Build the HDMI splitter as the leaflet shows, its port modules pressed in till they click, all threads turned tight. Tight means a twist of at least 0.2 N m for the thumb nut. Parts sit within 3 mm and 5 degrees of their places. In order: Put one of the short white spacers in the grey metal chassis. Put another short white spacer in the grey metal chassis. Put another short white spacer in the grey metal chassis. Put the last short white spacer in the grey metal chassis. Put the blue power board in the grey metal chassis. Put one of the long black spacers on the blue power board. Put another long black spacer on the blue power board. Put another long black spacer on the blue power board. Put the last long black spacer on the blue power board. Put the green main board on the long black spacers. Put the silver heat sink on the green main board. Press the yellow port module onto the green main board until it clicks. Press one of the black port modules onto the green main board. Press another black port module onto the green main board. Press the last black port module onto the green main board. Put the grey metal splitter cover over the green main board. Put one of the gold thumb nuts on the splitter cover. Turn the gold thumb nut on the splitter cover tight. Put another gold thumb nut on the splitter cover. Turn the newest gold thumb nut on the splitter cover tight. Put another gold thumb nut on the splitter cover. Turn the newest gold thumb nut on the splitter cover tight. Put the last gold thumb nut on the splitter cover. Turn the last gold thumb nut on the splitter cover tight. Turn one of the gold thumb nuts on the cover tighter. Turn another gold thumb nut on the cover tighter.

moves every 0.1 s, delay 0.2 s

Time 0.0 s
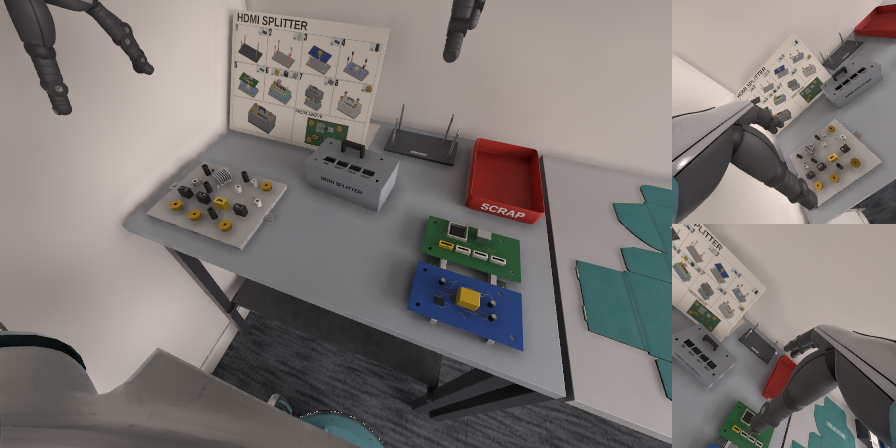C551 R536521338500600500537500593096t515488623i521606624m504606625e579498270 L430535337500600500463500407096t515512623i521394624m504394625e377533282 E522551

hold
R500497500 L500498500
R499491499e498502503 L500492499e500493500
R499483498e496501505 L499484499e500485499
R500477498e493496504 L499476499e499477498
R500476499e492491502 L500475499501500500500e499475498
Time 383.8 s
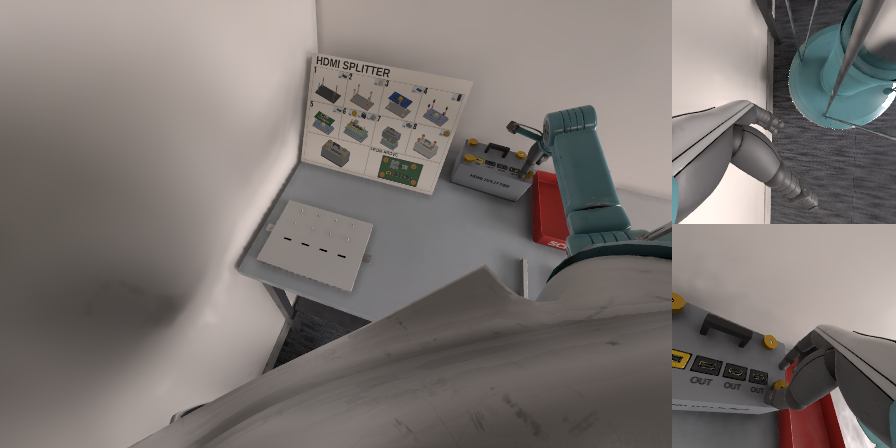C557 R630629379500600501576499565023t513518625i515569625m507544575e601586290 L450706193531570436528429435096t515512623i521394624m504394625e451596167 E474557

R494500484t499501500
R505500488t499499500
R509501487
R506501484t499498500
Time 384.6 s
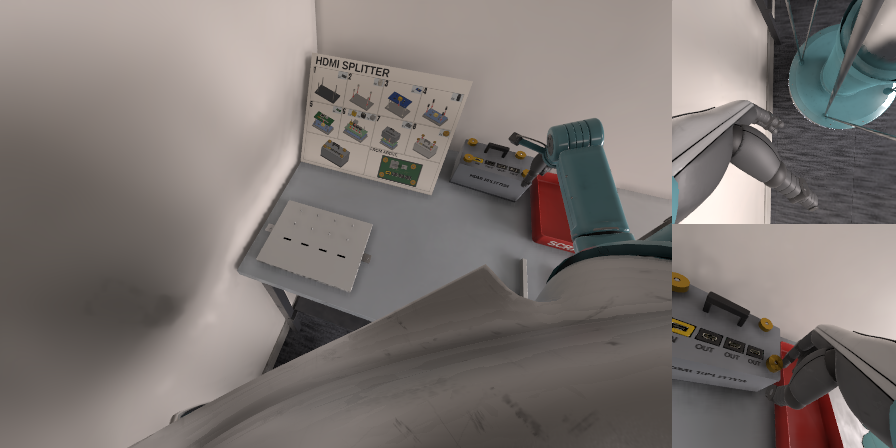C557 R629629369501600502576498565019t515524624i515573626m507544575e601589280 L450705193531570436528429435096t515512623i521394624m504394625e451596167 E474557

R506499516i500500501
R495500512i500502500
R492499512
R493500514t503502500i500502500
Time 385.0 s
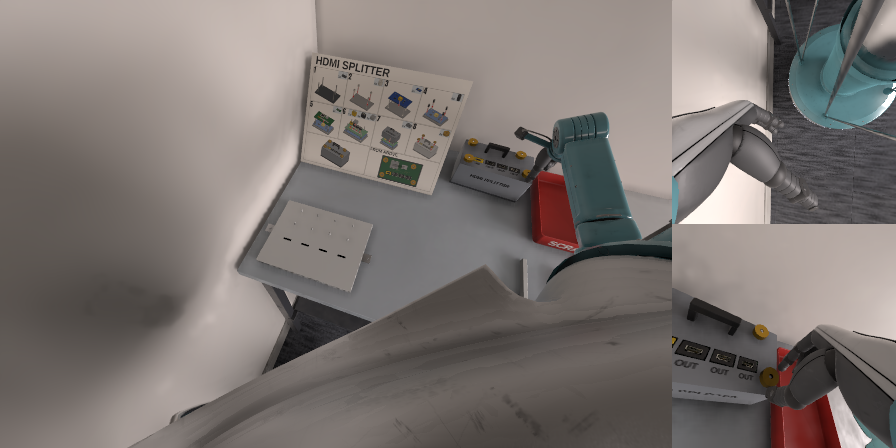C557 R633629374500600501576499565017t513523624i515567625m507544574e602587285 L450705193531570436528429435096t515512623i521394624m504394625e451596166 E474557

R497500516
R495500508t505507500
R486500493
R483501483t502507499
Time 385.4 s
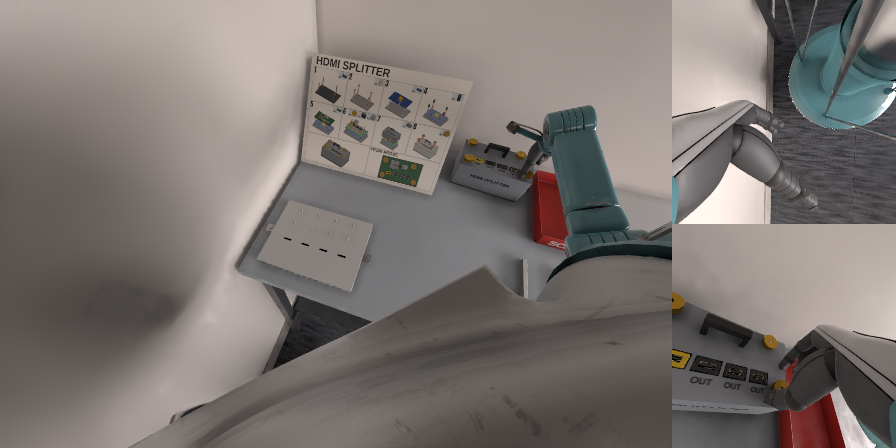C557 R630629380500600501576499565023t515519625i515569625m507544575e600586290 L450706193531570436528429435096t515512623i521394624m504394625e451596166 E474557

R494500484t500501500
R505500488t499499500e507500488
R509501487t498498500
R507501485i499495499
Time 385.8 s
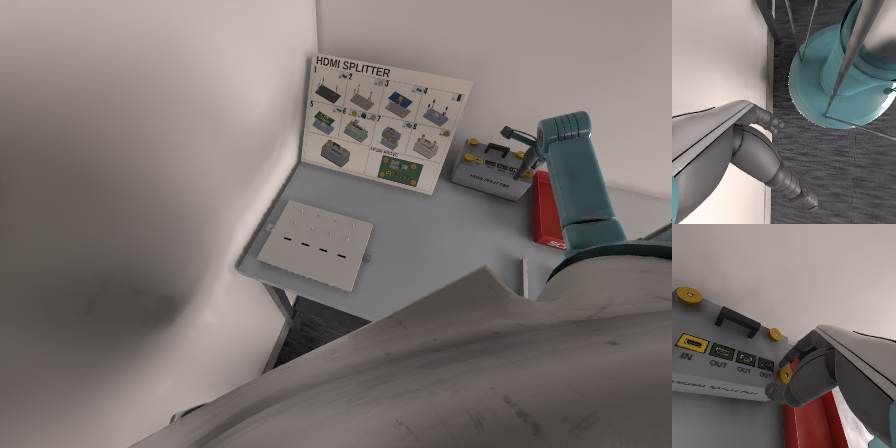C557 R626629375501600502576498565016t517526624i516571626m507544575e599589285 L450706193531570436528429435096t515512623i521394624m504394625e451596167 E474557

R502501484
R502501491i500492499
R509501503i501492499
R512500510i501493499
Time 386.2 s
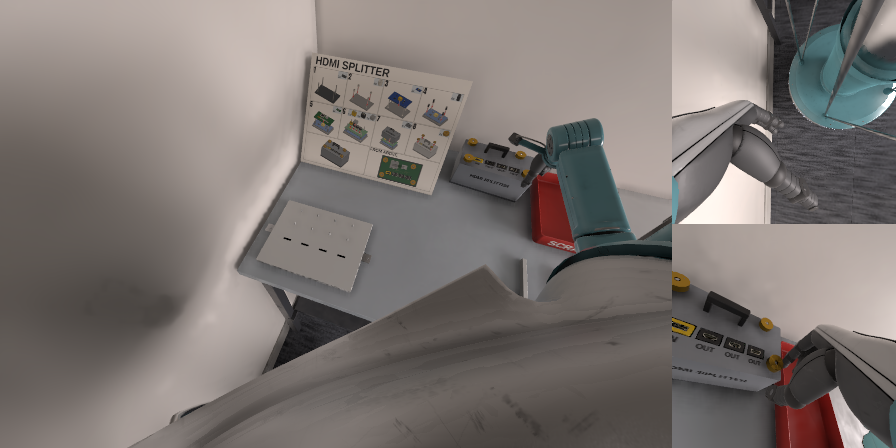C557 R628629370501600502576498565019t515525624i514574626m507544575e602589280 L450705193531570436528429435096t515512623i521394624m504394625e451596167 E474557

Ri500498500
R502500502i500502500
hold
hold
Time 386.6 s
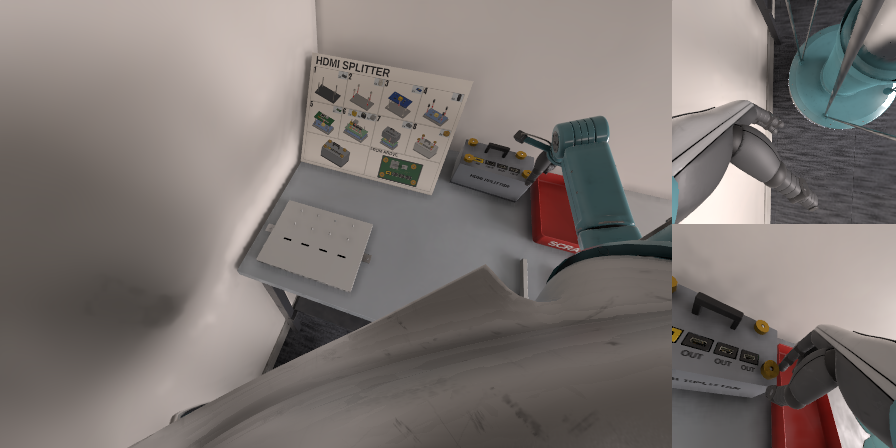C557 R632629371500600502576499565015t515525624i515566625m507544574e602588282 L450705193531570436528429435096t515512623i521394624m504394625e451596166 E474557

R505499503
R508498507
R502498509
R494499510
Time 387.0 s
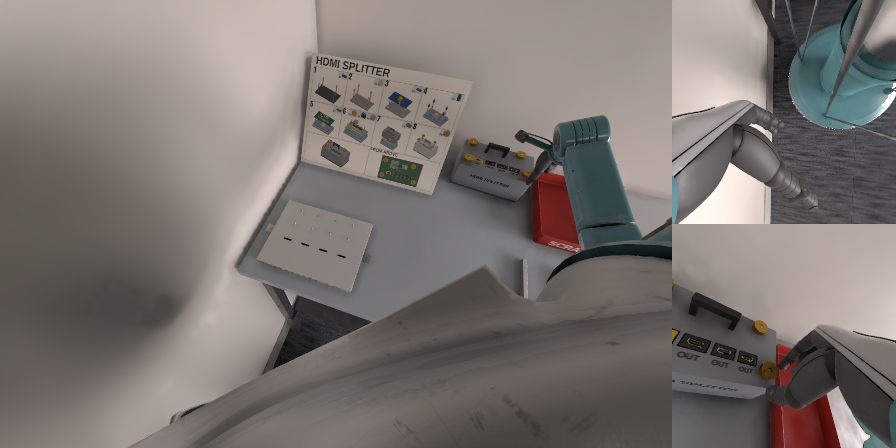C557 R633629372500600502576499565016t515524624i515568625m507544575e603587283 L450705193531570436528429435096t515512623i521394624m504394625e451596166 E474557

R491500511
R493500513
R496500515t505503500
R497500513t506506500
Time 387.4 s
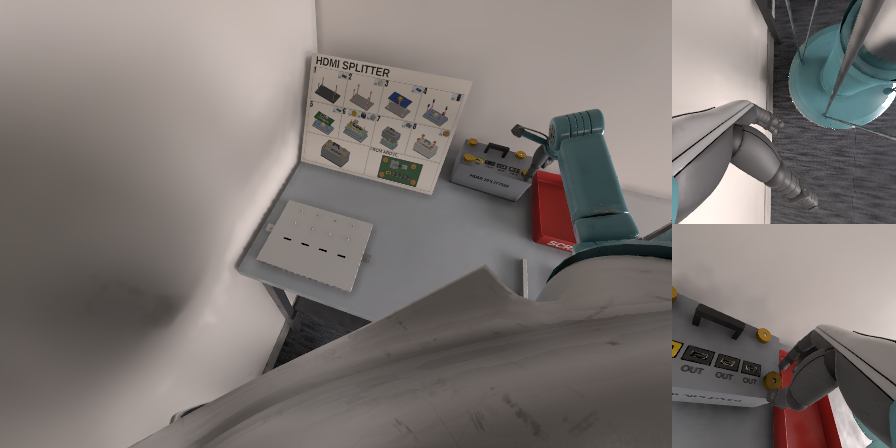C557 R631628377500600501576499565020t511521624i515569625m507544575e602586287 L450706193531570436528429435096t515512623i521394624m504394625e451596167 E474557

R490500500t505509500
R483501486t503509499
R489501482t500503499
R501500486t499499500
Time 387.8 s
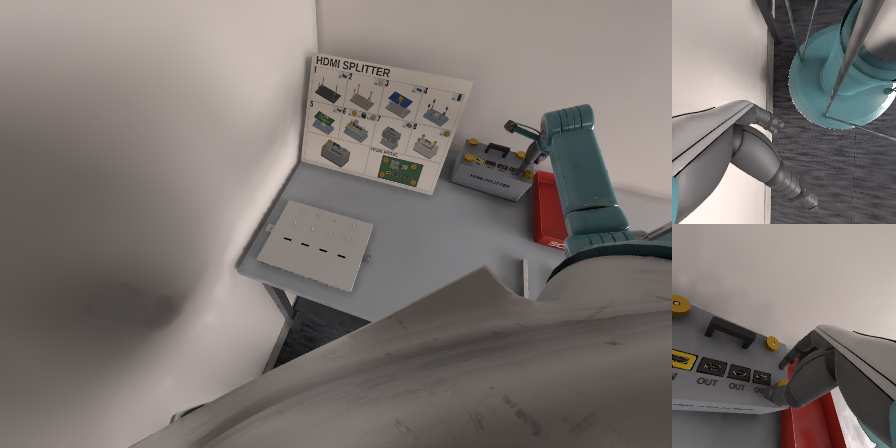C557 R629628379500600502576499565018t517523625i515569625m507544575e600586290 L450705192531570436528429435096t515512623i521394624m504394625e451596166 E474557

R508501488t498498500
R508501486t498498500
R504501484
R502501487i500494500
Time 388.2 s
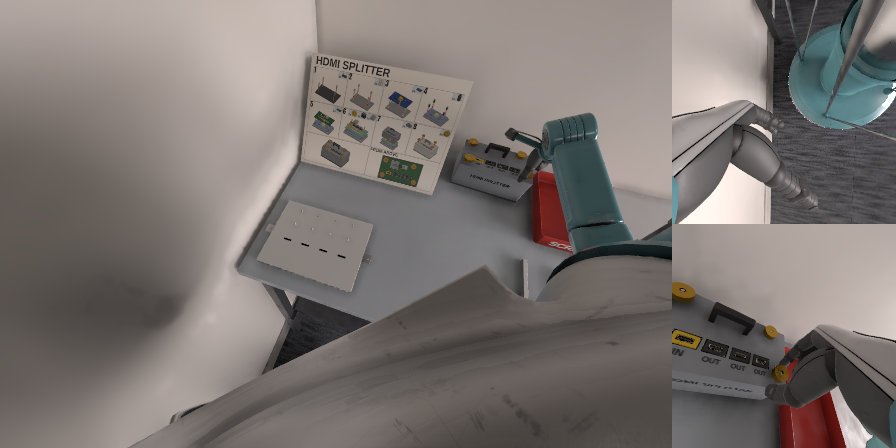C557 R628628373501600502576498565018t516525624i515573626m506544575e601588283 L450705192531570436528429435096t515512623i521394624m504394625e451596166 E474557

R510500501i500493500
R518499515i500494499
R512499518i500498499
R499500514i500501500e500494513
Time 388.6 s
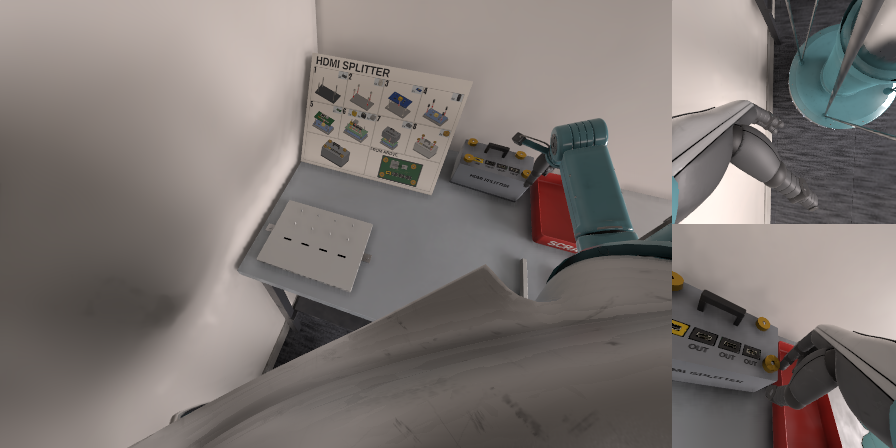C557 R632628371500600502576499565016t515525624i515568626m507544575e602589281 L450706193531570436528429435096t515512623i521394624m504394625e451596167 E474557

R492499512
R492499513i500502500
R495500515t505503500i500501500
R497500513t506506500
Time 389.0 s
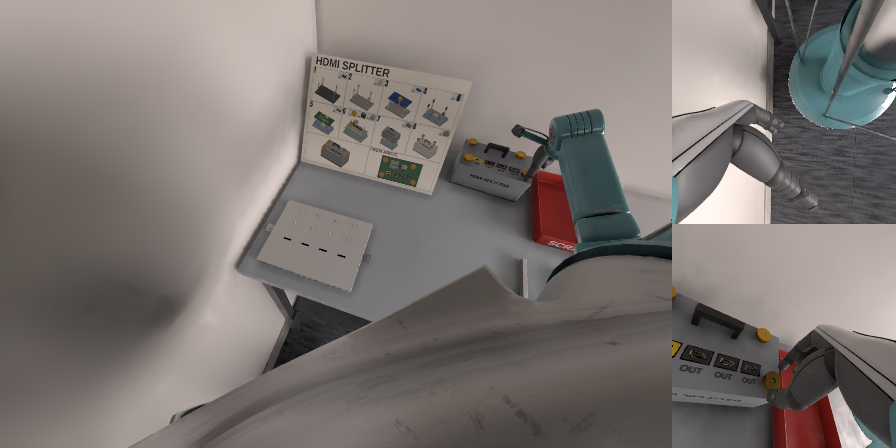C557 R632628377500600501576499565020t511521624i515568625m507544575e602586287 L450706193531570436528429435096t515512623i521394624m504394625e451596167 E474557

R490500500t505509500
R482501486t503509499
R489502482t500504499
R501500486t499499500
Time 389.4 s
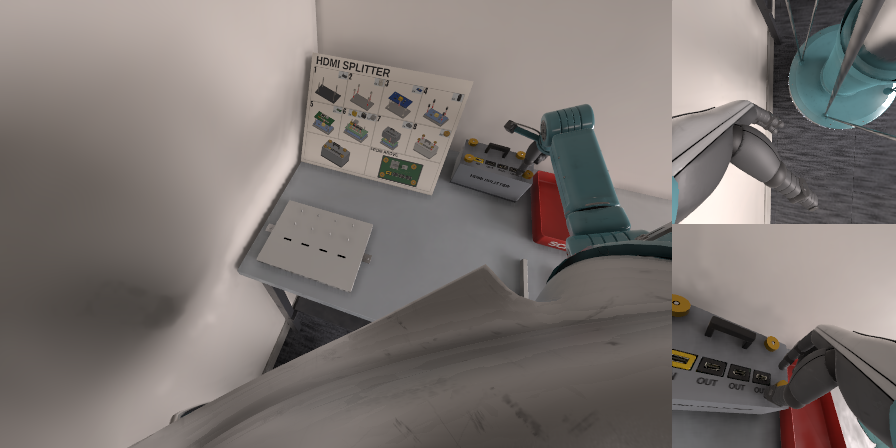C557 R629628379500600502576499565018t516523625i515569625m507544575e601586290 L450705192531570436528429435096t515512623i521394624m504394625e451596166 E474557

R508500488t498498500
R508501486t498498500
R504501484i500495499
R502500487i500493499
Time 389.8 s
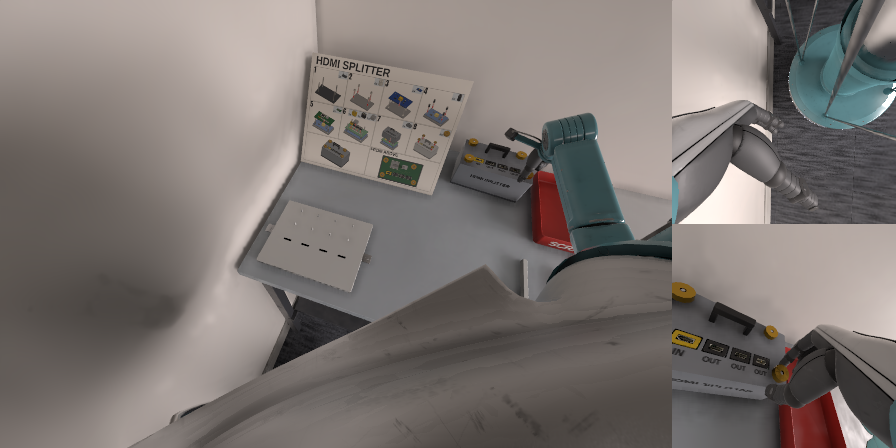C557 R628629373501600502576498565018t516525624i515574626m506544575e601588283 L450705192531570436528429435096t515512623i521394624m504394625e451596166 E474557

R510500501i500492499
R518499515i500493499
R512499518i500497500
R499499513i500501500
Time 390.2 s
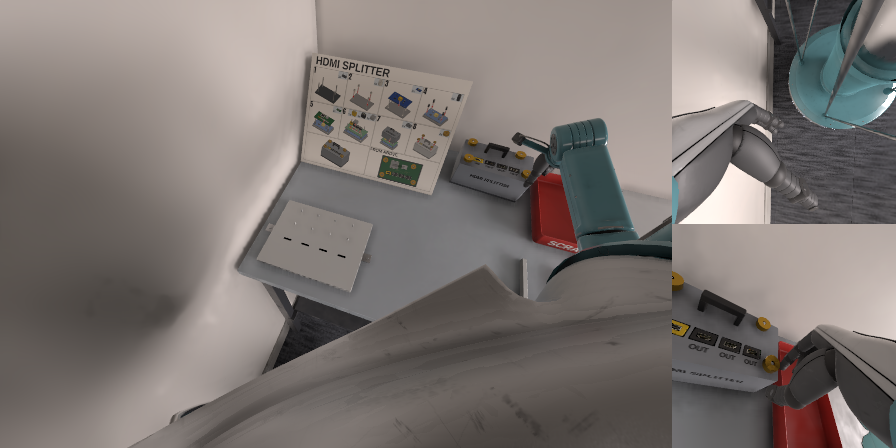C557 R632629371500600502576498565016t515525624i515568625m507544575e602588281 L450706193531570436528429435096t515512623i521394624m504394625e451596167 E474557

R492500511i500503500
R492500513
R495500516t505502500
R497500513t506505500
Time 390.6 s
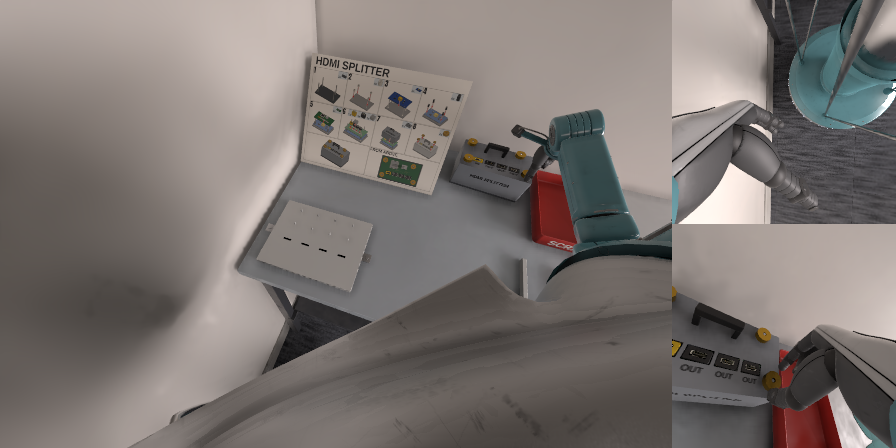C557 R632628376500600501576499565018t511522624i515568625m507544575e602586287 L450706193531570436528429435096t515512623i521394624m504394625e451596167 E474557

R490500500t505508500
R483500486t503509500e501509483
R489501482t500504500
R501501486t499500500
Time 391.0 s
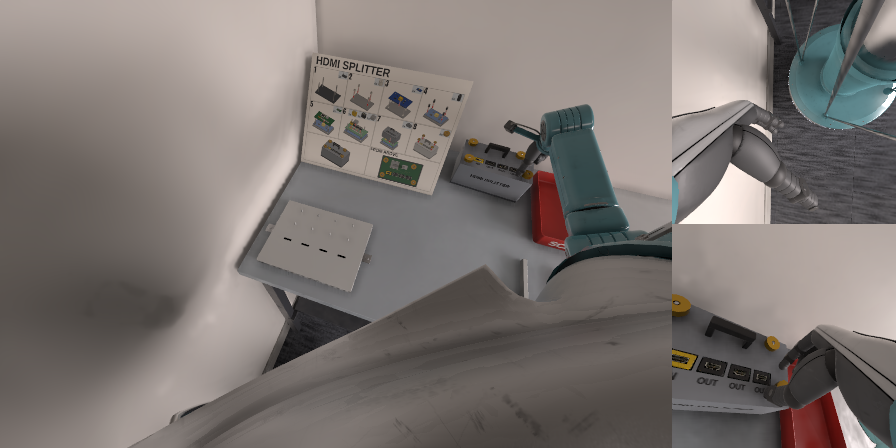C557 R628629378500600501576499565017t517524625i515569625m507544575e600586290 L450705192531570436528429435096t515512623i521394624m504394625e451596166 E474557

R508501488t498498500
R507501486i500496500
R504501484
R503500487i500493500
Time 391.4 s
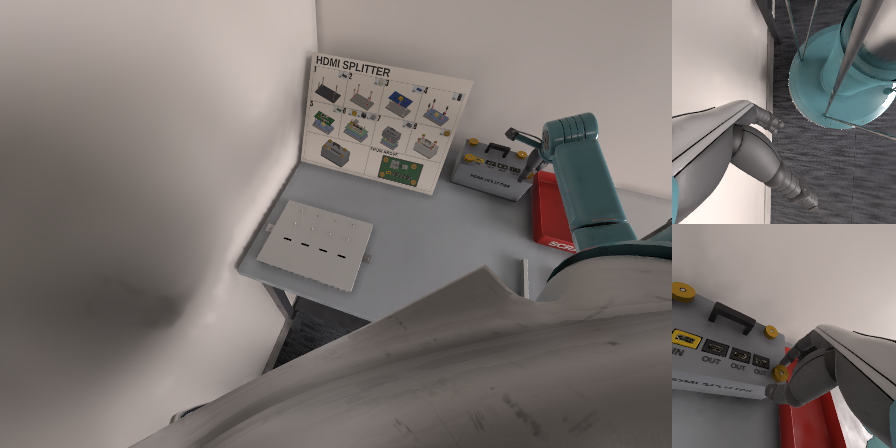C557 R628628372501600502576498565018t516525625i515574625m506544575e602588283 L450705192531570436528429435096t515512623i521394624m504394625e451596166 E474557

R510500501i500492500
R518499515i500493499
R512499518i500499500
R499499514i500502500
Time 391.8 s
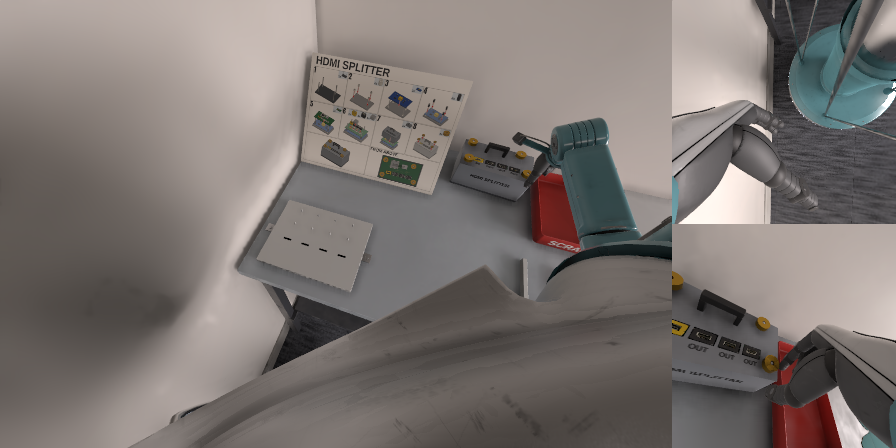C557 R630628370500600502576499565016t516525625i515569626m507544575e603588280 L450705193531570436528429435096t515512623i521394624m504394625e451596166 E474557

R492500512i500503500
R492499514
R495500515
R497500513t505506499
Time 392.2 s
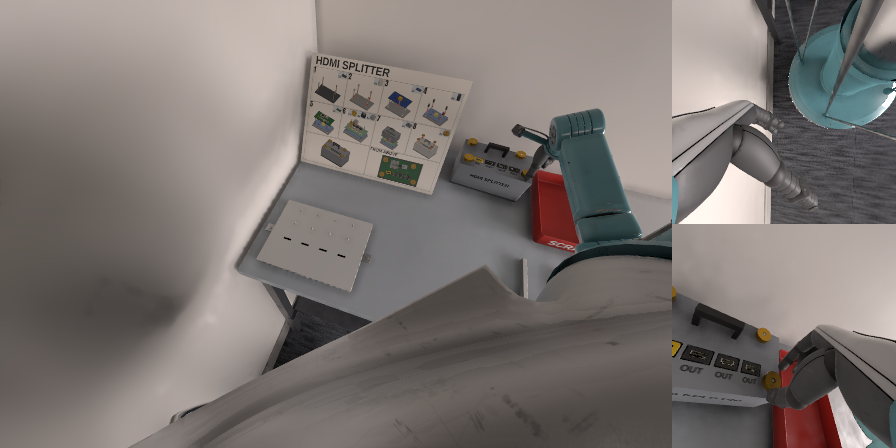C557 R632628377500600501576499565020t511521625i515569625m507544575e602586287 L450705193531570436528429435096t515512623i521394624m504394625e451596167 E474557

R490500500t505508499
R482501486t503509498
R489502482t501504499
R501500486t499500500
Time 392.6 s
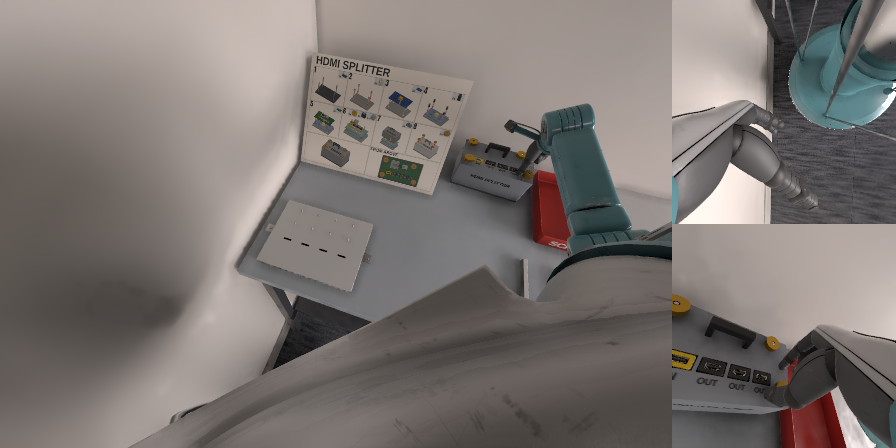C557 R629628379500600502576499565019t516523625i515569625m507544575e601585290 L450705192531570436528429435096t515512623i521394624m504394625e451596166 E474557

R508500488t498498501
R508501486
R504501484i500495499e506500486
R502500487i500493499
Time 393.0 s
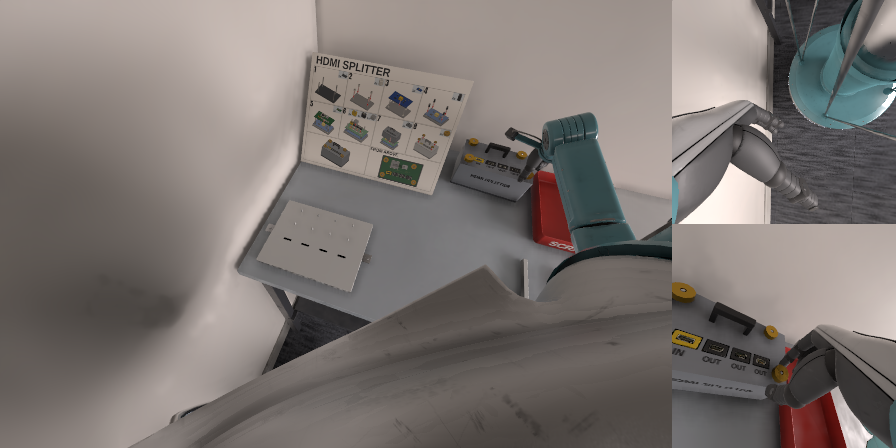C557 R628628373501600502576498565019t516525624i515574626m506544575e601588283 L450705192531570436528429435096t515512623i521394624m504394625e451596166 E474557

R506500498i500492499
R511501509i500493499
R510500510i500498500
Ri500501500
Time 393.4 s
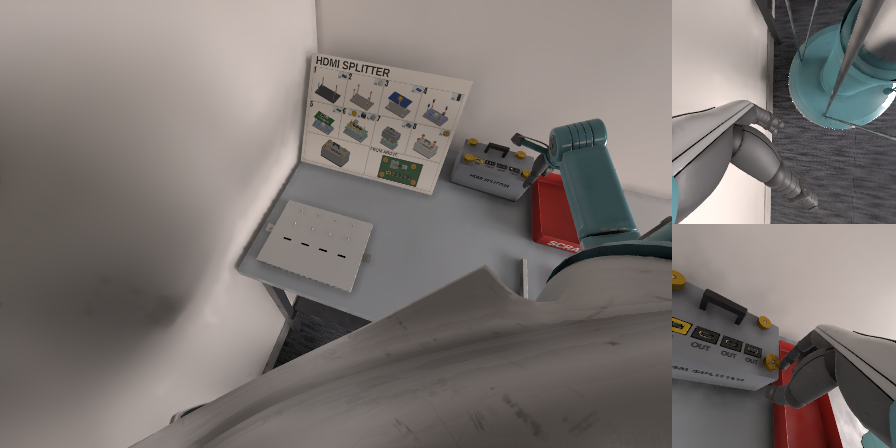C557 R630629370500600502576499565016t515524625i515568625m507544574e603588280 L450705193531570436528429435096t515512623i521394624m504394625e451596167 E474557

Ri500503501
hold
Ri500501500
R504500503
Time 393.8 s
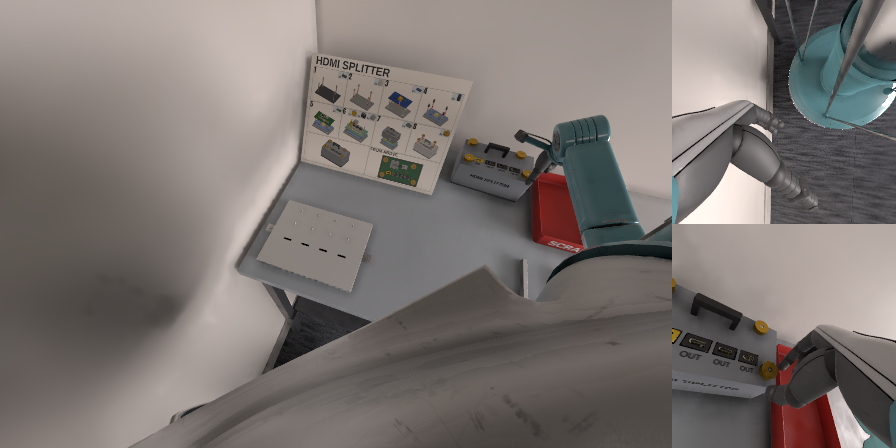C557 R632628372500600502576499565017t515524625i515569626m507544575e604587282 L450705193531570436528429435096t515512623i521394624m504394625e451596167 E474557

R507499506
R502498508
R494499510
R491500512
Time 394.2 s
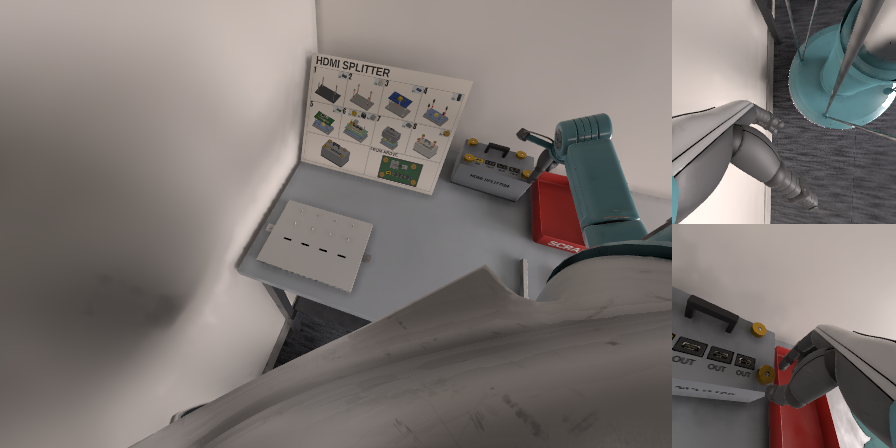C557 R634628373500600502576499565017t515525625i515569625m507544575e604586284 L450705193531570436528429435096t515512623i521394624m504394625e451596166 E474557

R492500513
R495500515t504503499
R497500513t505505499
R490500500t505508499
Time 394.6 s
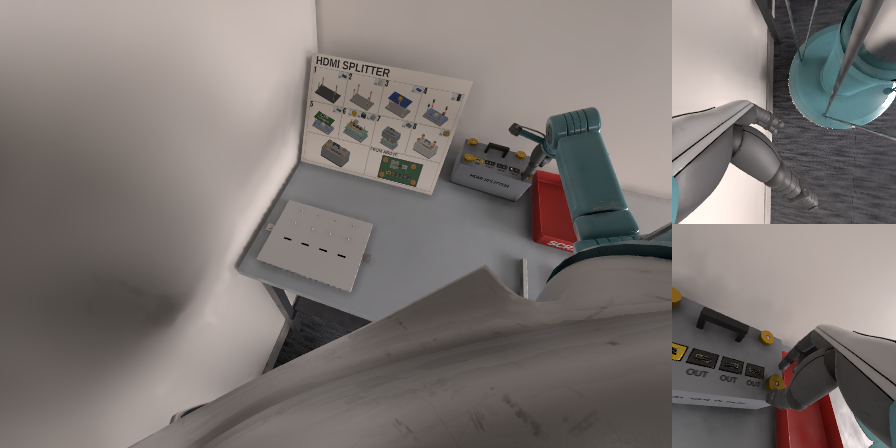C557 R631628378500600501576499565022t512519625i515569625m507544575e602585288 L450705193531570436528429435096t515512623i521394624m504394625e451596167 E474557

R482501486t503508499
R489501482t501503500
R502500486t499499500
R508501488t498498500
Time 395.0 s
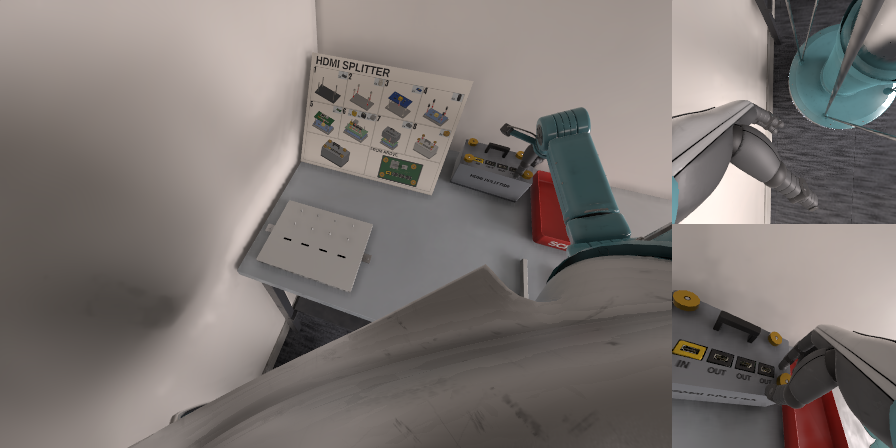C557 R626629376501600502576498565015t517526624i515569625m507544575e601587287 L450705193531570436528429435096t515512623i521394624m504394625e451596166 E474557

R508501486
R505501484i499495499
R502500486i500492499
R505500498
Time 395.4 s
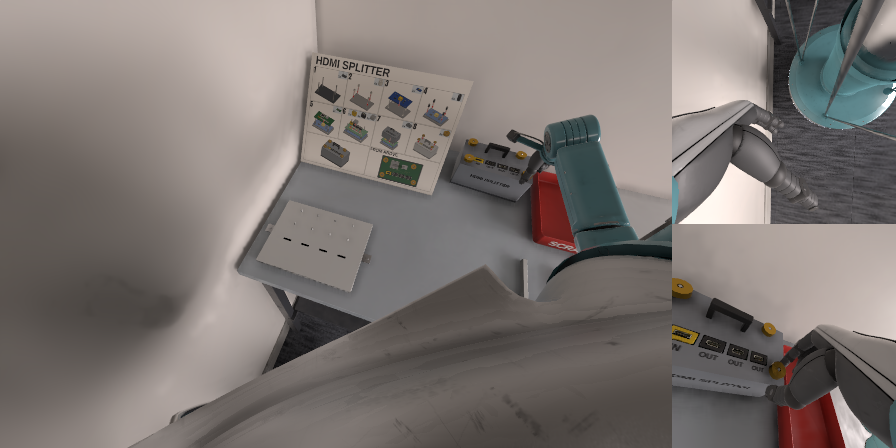C557 R628628371501600502576498565020t515525624i515575626m506544575e602588282 L450705193531570436528429435096t515512623i521394624m504394625e451596166 E474557

R511500510i501493499
R505500516
R496500514i500501500
R494500508i500503501
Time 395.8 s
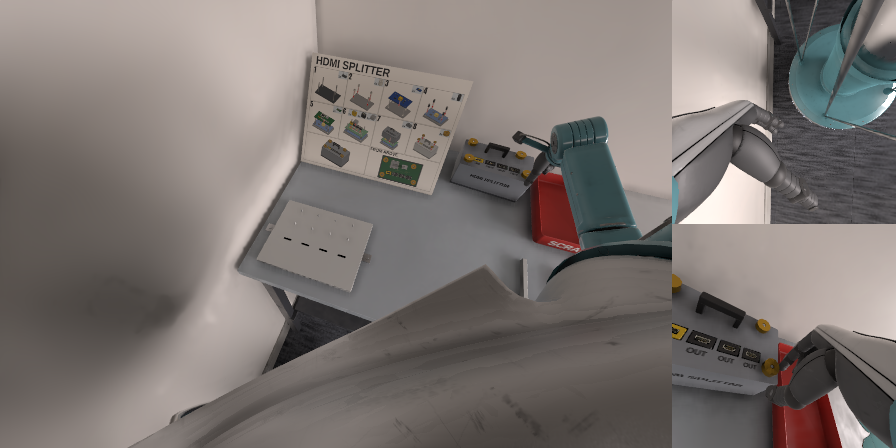C557 R631629372500600502576499565016t515524624i515567625m507544574e603588281 L450705193531570436528429435096t515512623i521394624m504394625e451596166 E474557

hold
hold
R500500500
R500500500500498500500
R500500500499486500500e511493493
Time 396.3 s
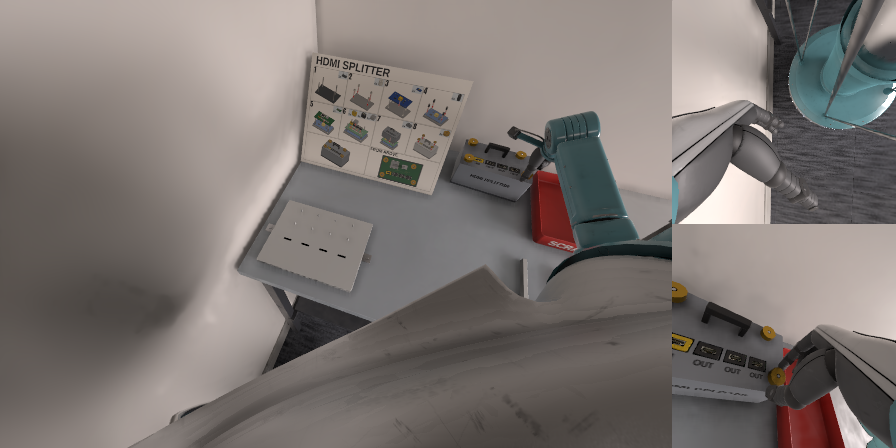C557 R630629375500600502576499565017t515524624i515569626m507544575e602587285 L450705193531570436528429435096t515512623i521394624m504394625e451596166 E474557

R500501500498473500500
R501501500499462500500
R501501500500456500500
R501500500500458500500
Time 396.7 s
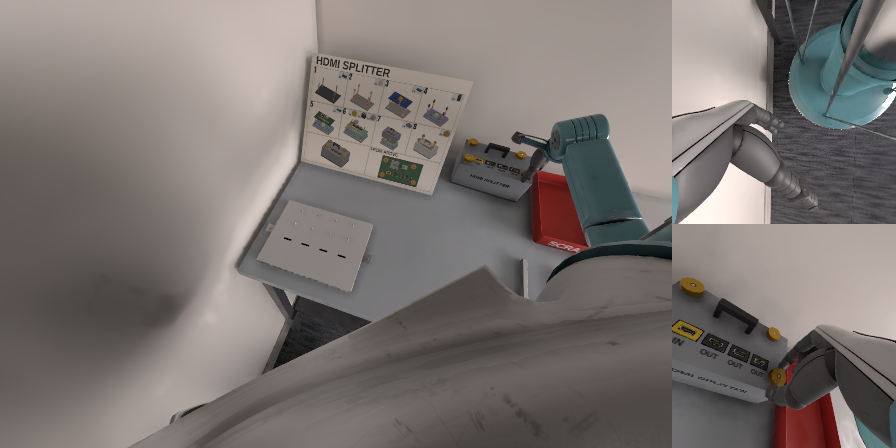C557 R630629375500600500562500579017t515524624i515569626m507544575e606584283 L450706193531570436528429435096t515512623i521394624m504394625e451596166 E474557

R500500500500465500500
R500499501501479501500
hold
R500500500500499500500
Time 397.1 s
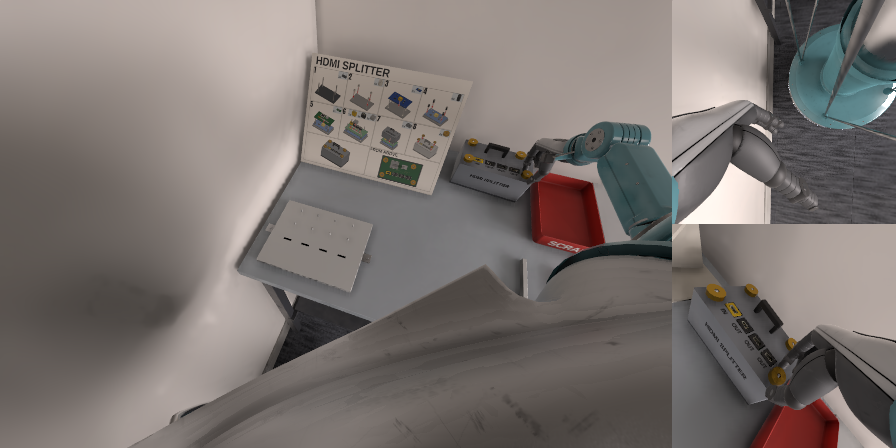C557 R630629375501600500509500600017t515524624i515569626m507544575e614577281 L450706193531570436528429435096t515512623i521394624m504394625e451596167 E474557

hold
hold
Rt500502501i500496500
Rt500504501i500494500
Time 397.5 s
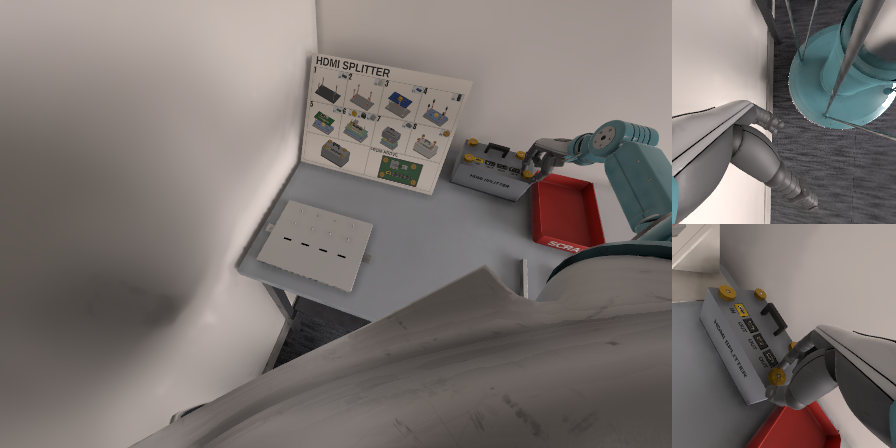C557 R630629375500600501502499600017t515524624i515569626m507544575e614576281 L450706193531570436528429435096t515512623i521394624m504394625e451596167 E474557

Rt500505500i500494500
Rt500506500
Rt500506499i500499499
Rt500509498i501489497m500500499
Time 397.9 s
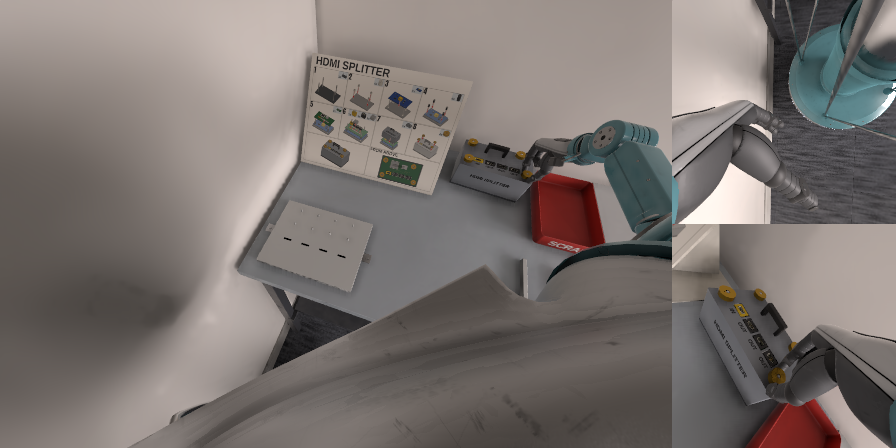C557 R630629375500600501502499600011t515528625i515565626m507544575e614576281 L450706193531570436528429435096t515512623i521394624m504394625e451596166 E474557

Rt501518494i503479493m500500497
Rt502525491i505471489
R500500500500501500500t502525490i505473489m500500497
R500500499500506500500i505473489m500500497
R499500499500512500500m500500497
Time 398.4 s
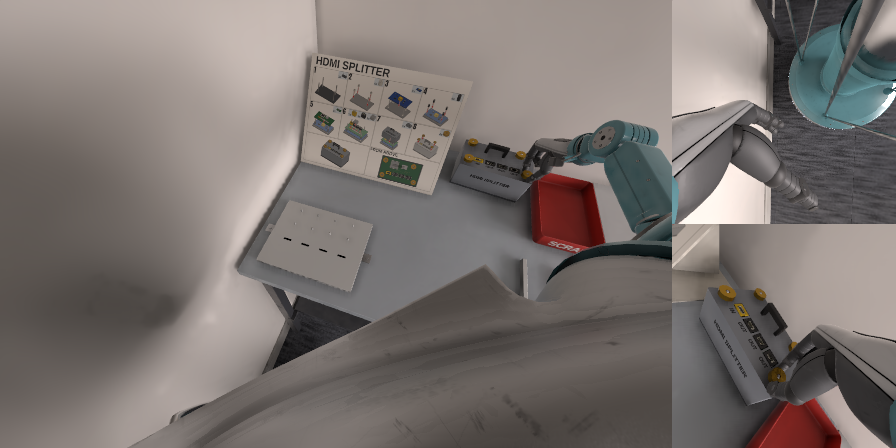C557 R630629375500600501502499600008t516530624i515563625m507544572e614576281 L450706193531570436528429435096t515512623i521394624m504394625e451596166 E474557

R499500499499515500500m500500497
R500499499499516500500
R500500499500516500500t505524491m500500497
R500500499500516500500
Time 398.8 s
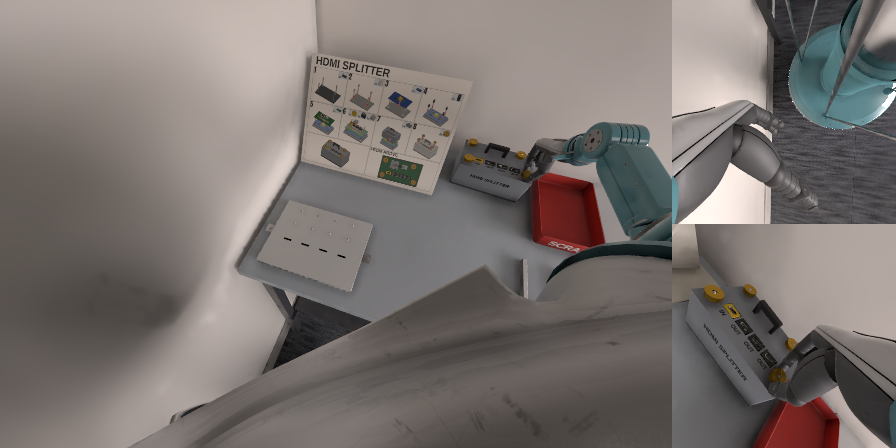C557 R630629375500600500516500599008t513531624i515563625m507544569e613577280 L450706193531570436528429435096t515512623i521394624m504394625e451596166 E474557

R500499499500516500500
R500500499500516500500m500500497
R500500499500516500500
R499499499499517500500
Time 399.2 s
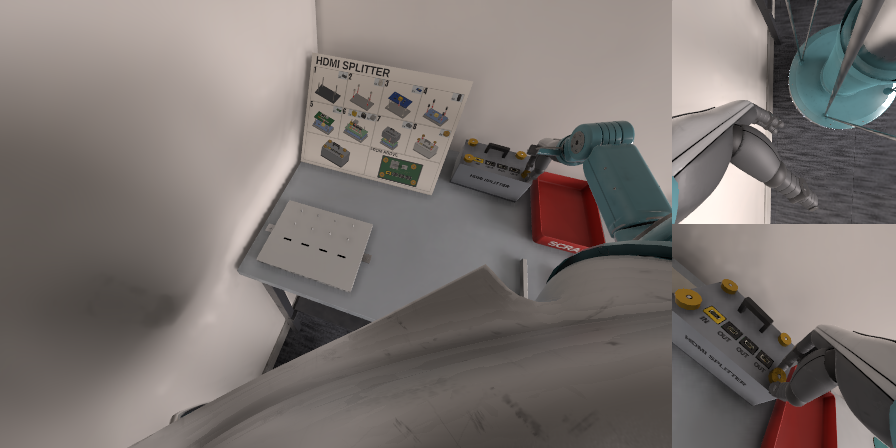C557 R630629375500600500541500591008t513531624i515563626m507544566e611580280 L450705193531570436528429435096t515512623i521394624m504394625e451596166 E474557

R500499500499517500500
R500500500500515500500
R500499499500509500500t507525491m500501499
R500499499500504500500
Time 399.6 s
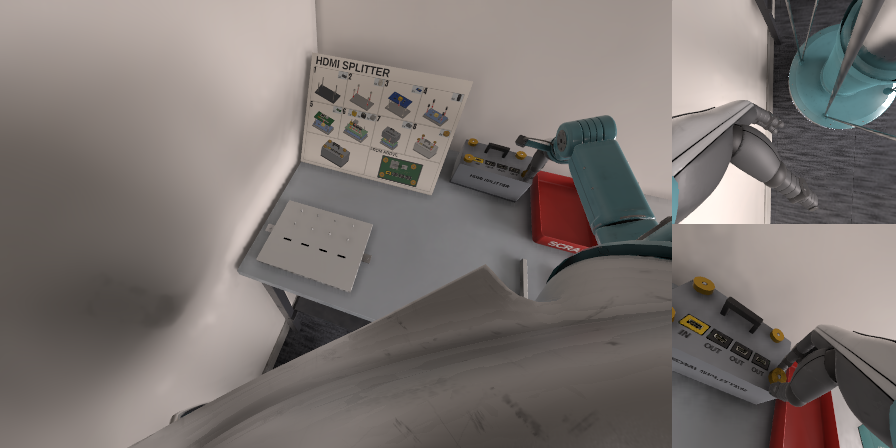C557 R630629375500600500561500579008t512530624i516563625m507544564e607583282 L450705193531570436528429435096t515512623i521394624m504394625e451596166 E474557

hold
hold
R499499499499507500500t508525491
R499499498499514500500
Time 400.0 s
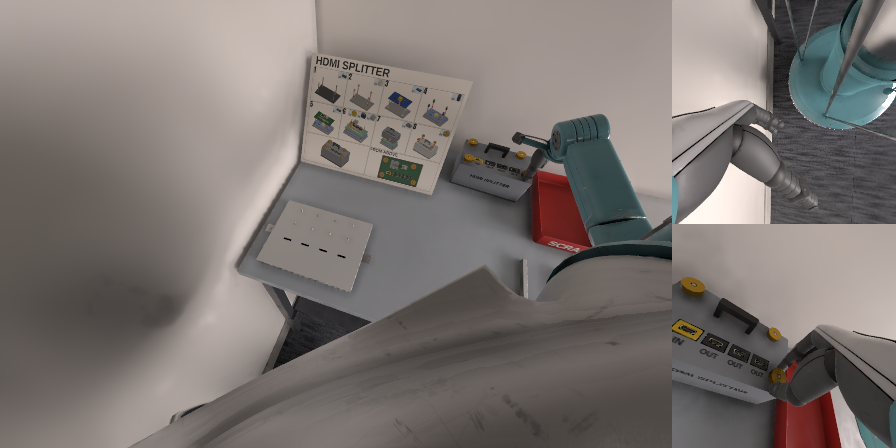C557 R630629375500600501566499575008t512530624i516563625m507545563e606584283 L450706193531570436528429435096t515512623i521394624m504394625e451596166 E474557

R499499498499517500500
R499499499500517500500
R499499499500517500500t509525491
R499499499500518500500
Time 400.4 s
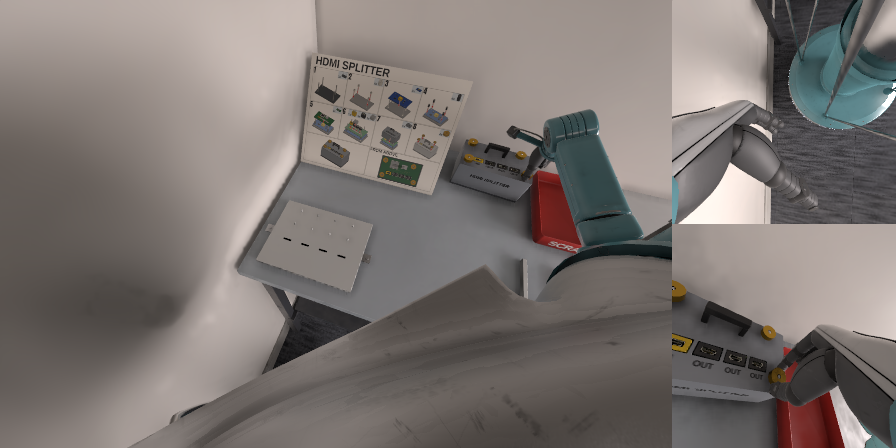C557 R629629375500600500578500562008t512531624i516563626m507545563e603585285 L450705192531570436528429435096t515512623i521394624m504394625e451596166 E474557

R499499499499518501500
R499499499499517501500
R499499499500511500500
Rt511525491i504474490
